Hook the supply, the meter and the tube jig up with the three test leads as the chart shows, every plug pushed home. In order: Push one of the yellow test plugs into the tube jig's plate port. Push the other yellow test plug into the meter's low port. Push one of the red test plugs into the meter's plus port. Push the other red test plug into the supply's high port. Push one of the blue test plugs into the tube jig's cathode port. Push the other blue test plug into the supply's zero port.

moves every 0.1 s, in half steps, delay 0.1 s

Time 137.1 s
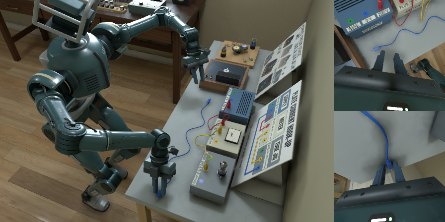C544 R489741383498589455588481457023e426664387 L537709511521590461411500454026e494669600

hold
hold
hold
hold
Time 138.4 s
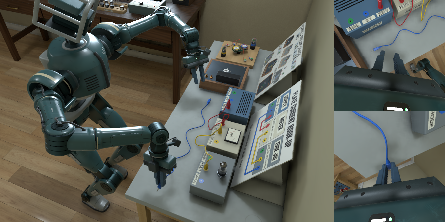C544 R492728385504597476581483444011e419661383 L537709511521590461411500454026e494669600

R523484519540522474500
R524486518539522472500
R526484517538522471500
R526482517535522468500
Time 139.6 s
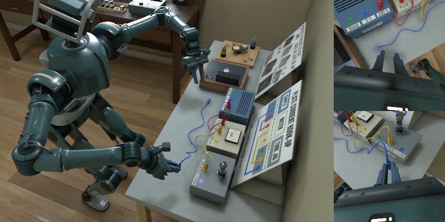C544 R507716394571566524535496406011e395673375 L537709511521590461411500454026e494669600

R535500496513520467500
R534510494511514475500
R531516494508510482500
R520512495504506491500
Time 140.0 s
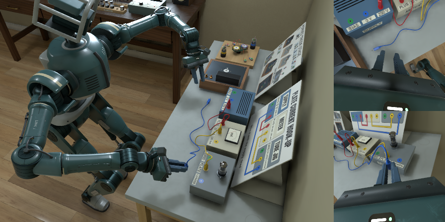C544 R514715394587545519521499402011e394677375 L537709511521590461411500454026e494669600

hold
hold
hold
hold
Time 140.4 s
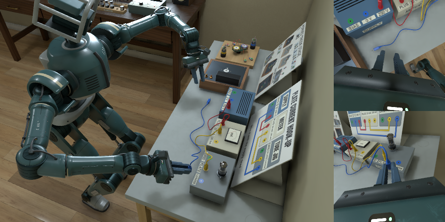C544 R517717393589541517519500402011e396678375 L537709511521590461411500454026e494669600

hold
R510500494
R523502489e522498501
R535506484
R542506480501500497500
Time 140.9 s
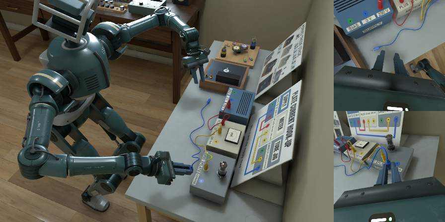C544 R519717392589542517519500402011e398678375 L537709511521590461411500454026e494669600

R536510482
R524510486
R511504491
R504502495
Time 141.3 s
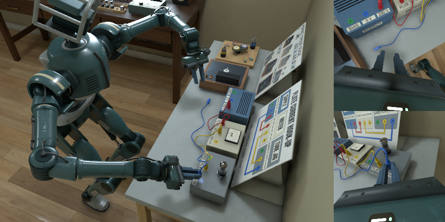C544 R526718388590541517519500402011e404682377 L537709511521590461411500454026e494669600

hold
hold
hold
R503502501
R504506500
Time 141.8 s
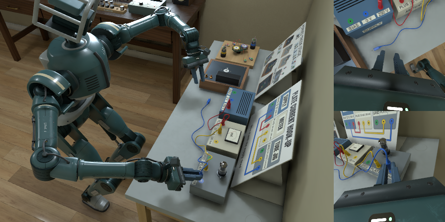C544 R527719388590541517518500402011e405683377 L537709511521590461411500454026e494669600

R504510500
R504510500
R503510501
R501512502499500503500
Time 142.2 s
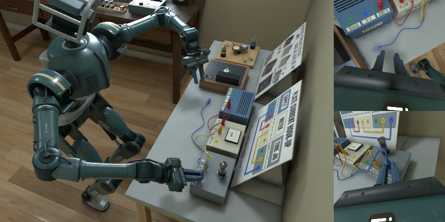C544 R528720388590541517519500402011e406684377 L537709511521590461411500454026e494669600

R500512500
R498516501
R499518503
R498520501
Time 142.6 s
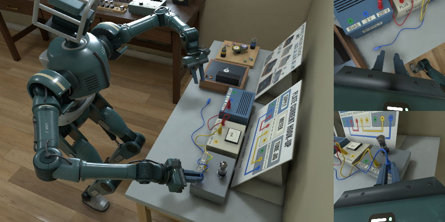C544 R528722387590541516518500402011e406684377 L537709511521590461411500454026e494669600

R498520501500500504500
R497522502
R497526502
R496530500
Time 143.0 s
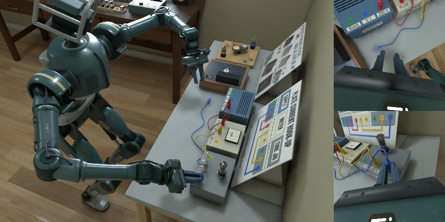C544 R528723387590540516518499402011e406685377 L537709511521590461411500454026e494669600

R494532501500498507500
R494536501
R494536501
R493536500501500509500
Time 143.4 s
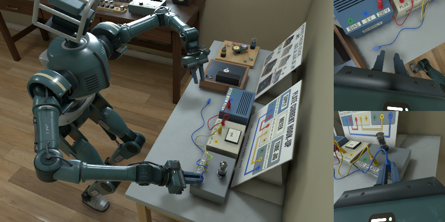C544 R528724387590540516518499402011e406686377 L537709511521590461411500454026e494669600

R491542501
R491546501500498512500
R502504499501500502500
hold
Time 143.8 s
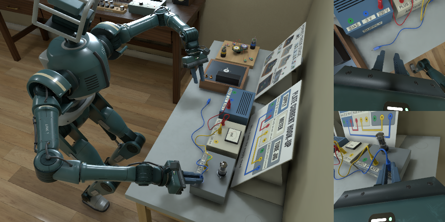C544 R527724387591539516518499402011e406687377 L537709511521589461411500454026e494669600

hold
hold
hold
hold
R500500500
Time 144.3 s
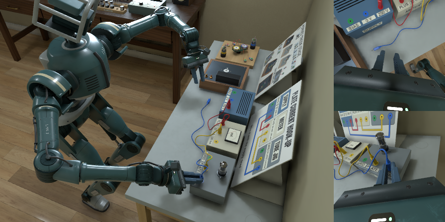C544 R528724387591539516518500402011e406687377 L537709511521590461411500454026e494669600

hold
hold
hold
R500500500500500500515
hold
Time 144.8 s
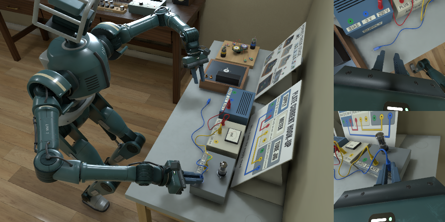C544 R528724387590539516518500402011e406686377 L537709511521590461411500454026e494669600

hold
hold
L500502500500500500540
R495498499 L500504500503504501500
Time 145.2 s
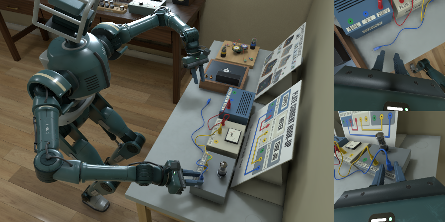C544 R528724387590539516518500402026e406686377 L537709511521590461411500454026e494669600

R485496495 L502506499508508502500
R471490494498500501500 L503510498515516503500
R458480495498498504500 L507516496523524503500
R444470500495496512500 L510520497532532503500
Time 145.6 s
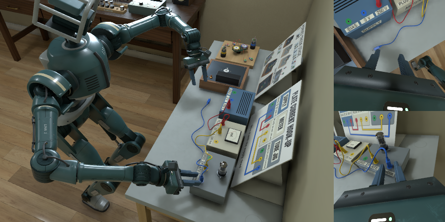C544 R524723387590540516518499402026e403685376 L538710511518592465409502459055e496669597

R434466506494492522500 L510524497537536504500
R432462514491490533500 L511522496539538500500
R431462521489490541500 L514522496540538497500
R432460526488490546500 L516522495538538494500
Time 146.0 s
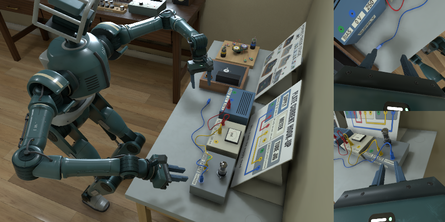C544 R511716388583553518522499403026e393677374 L540715510509598485401507484066e502667585

R430460527487490549500 L519522496539536491500
R431460529485490550500 L519522496537536488500
R434462527486492547500 L519522493536536486500
R443466521486494540500 L519526496533534485500
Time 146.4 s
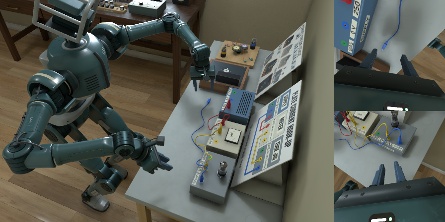C544 R497708394560578517529499404026e391669375 L543720509514598510402513514066e505665572

R454474517490496534500 L518534499530530485500
R472484512494496522500 L515546503524524486500
L512556505516518488500
L508556507509512492500
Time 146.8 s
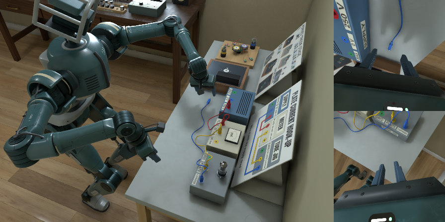C544 R488703398539591513532499405026e395664376 L547727509528592526409517538066e507666564

L507548508506508494500
L503530505
hold
hold
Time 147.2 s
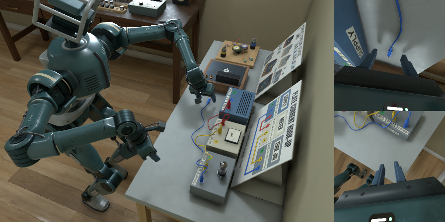C544 R488703398538591513533500406026e395663376 L549736510534589529413519545066e507670564

hold
L501502502500500500460
L503504505500498500460
L505506509500498500460
L506506510500496500466
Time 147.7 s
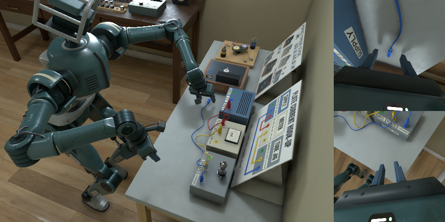C544 R488703398538591513533500406026e395663376 L549737511534589529413519545057e507670564

L505506509
L505506509500496500500
L504506507
L503508505500498500500e500498500
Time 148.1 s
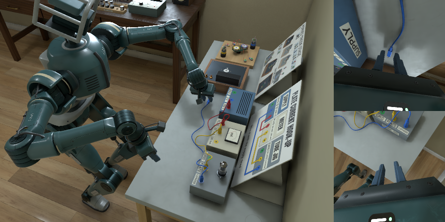C544 R488703398538591513533500406026e395663376 L550738513534589530412519543023e507671565

L502508503e501498497
L501508502e501502497
L502510503e500502500
L503510505e499500503
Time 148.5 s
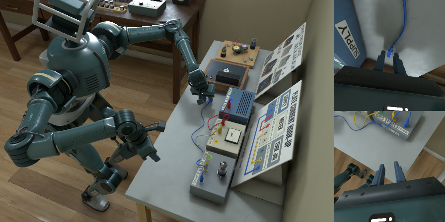C544 R488703398538591513533500406026e395663376 L550740514533589530411519542023e507671565

L504506507e501504502
L502508508
L504506507
R500500500 L500500500
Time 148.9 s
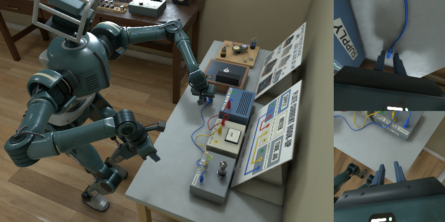C544 R488703398539591513533500406026e395663376 L551741515533589530411519542023e507672565

hold
hold
hold
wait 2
L499500498500500500477
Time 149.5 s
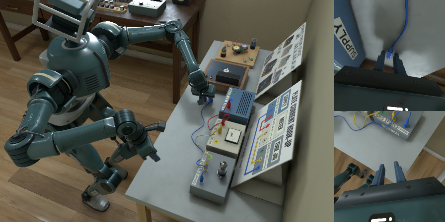C544 R488703398538591513533500406026e395663376 L551741515533589530411519542023e507672565

L499502498
hold
hold
hold
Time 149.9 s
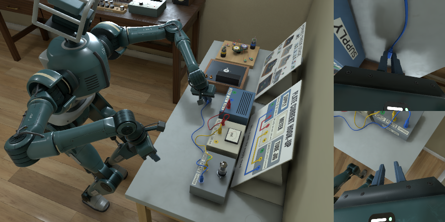C544 R488703398539591513533500406026e395663376 L551741515533589530411519542011e507672565

hold
L500494500498498501500
L500484500497498502500
L499466498491496505500
L499452498488494507500
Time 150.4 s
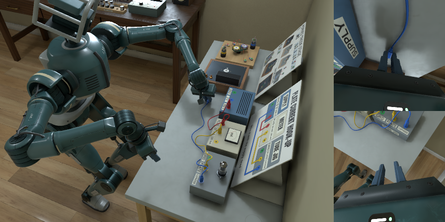C544 R488703398538591513533500406026e395663376 L551740514532590530411519541011e507671566

L500446496480490509500
L499450494473486513500
L500460493465482516500
L501470490461480516500
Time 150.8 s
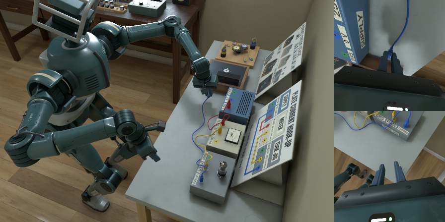C544 R488703398538591513533500406026e395663376 L551730514524595519407517532011e506668571

L503476489456480516500
L505478488454478513500
L506478487453476511500
L506478487452478509500
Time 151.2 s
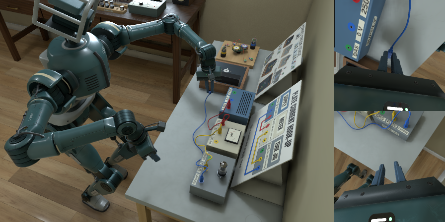C544 R488703398538591513533500406026e395663376 L551724511513599491402514513011e504670579

L507476489453478507500
L507476489452476505500
L509474488452476500500
L510474490452476498500
